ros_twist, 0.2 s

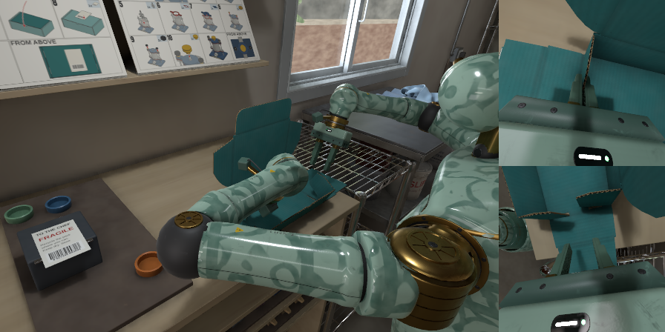R 534 -145 75, -1 37 -93, 100 3 0, 40. L 546 162 26, 60 2 -80, 2 -100 -1, 2. Base. Camera 56 618 521, 64 -61 -47, -67 -74 5

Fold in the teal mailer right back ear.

right_twist: {linear: {x: -0.030, y: 0.004, z: -0.008}, angular: {x: 0.02, y: -0.01, z: -0.02}}
right_gripper: {position: 0.040}
left_twist: {linear: {x: 0.000, y: 0.000, z: 0.000}, angular: {x: 0.00, y: 0.00, z: 0.00}}
left_gripper: {position: 0.000}
cmd_vel: {linear: {x: 0.000, y: 0.000}, angular: {z: 0.00}}
